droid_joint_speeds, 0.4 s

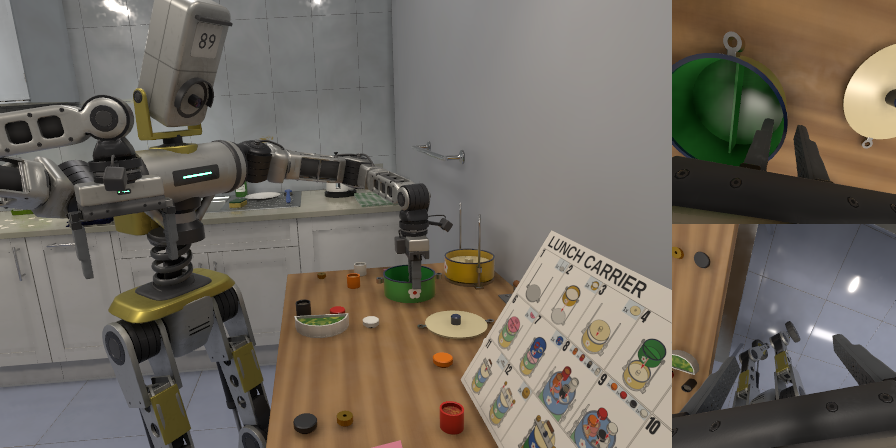R joints 145 71 -123 127 -65 96 -110, 310 -280 277, 0 0 -100, -29 -96 0, 110. L joints 67 62 -76 95 79 -84 72, 449 341 59, 0 0 -100, 65 -76 0, 26. Torso joints 454. Base. Camera 976 -631 481, -60 77 -24, 80 60 -6

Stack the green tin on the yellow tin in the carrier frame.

[0.00, 0.00, 0.00, 0.00, 0.00, 0.00, 0.00, 0.00, -0.01, -0.01, 0.00, -0.02, 0.00, 0.01, -0.01, 1.00, 0.000, 0.000, 0.000, 0.000]
